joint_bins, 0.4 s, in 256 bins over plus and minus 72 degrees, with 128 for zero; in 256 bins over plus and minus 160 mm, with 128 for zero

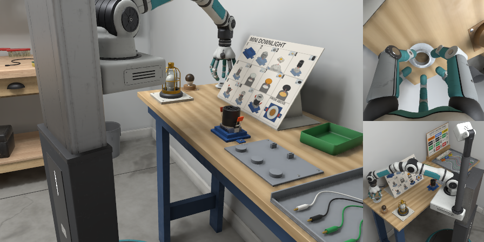R joints -19 66 52 0 62 -59, 734 237 55, -1 0 -100, 21 98 0, 60, tips 0 -38 147, 37 -12 146, 23 31 146, -22 31 147, -37 -12 147. Torso joints 769. Base. Camera -349 -864 405, 56 75 -36, 80 -60 0

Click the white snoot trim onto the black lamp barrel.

128 129 127 128 128 128 97 128 128 128 128 128 128 128 128 128 128 128 128 128 128 128 128 128 128 128
